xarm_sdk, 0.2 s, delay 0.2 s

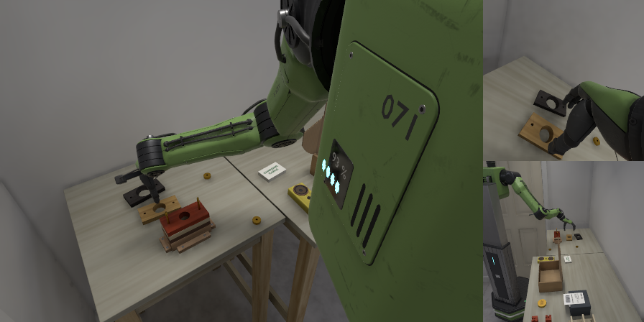R 387 -530 102, 1 -7 -100, 34 -94 7, 80, tips 15 0 125, 21 94 126, 4 94 125, -12 94 122. Base. Camera 214 121 686, -11 -78 -62, -99 15 -2
arm.set_servo_cartesian([387.4, -530.0, 102.1, 176.3, 1.0, 19.9])
arm.set_gripper_position(704)
arm.move_thumb(15.3, -0.2, 124.7)
arm.move_index(21.4, 94.4, 125.6)
arm.move_middle(4.0, 94.2, 125.4)
arm.move_ring(-12.2, 94.5, 122.1)
base.move(0.0, 0.0, 0.0)

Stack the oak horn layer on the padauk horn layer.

arm.set_servo_cartesian([386.5, -533.1, 83.9, 177.4, 0.8, 19.6])
arm.set_gripper_position(705)
arm.move_thumb(15.3, -0.8, 124.6)
arm.move_index(21.3, 93.7, 125.6)
arm.move_middle(4.0, 94.4, 125.4)
arm.move_ring(-12.1, 93.9, 122.1)
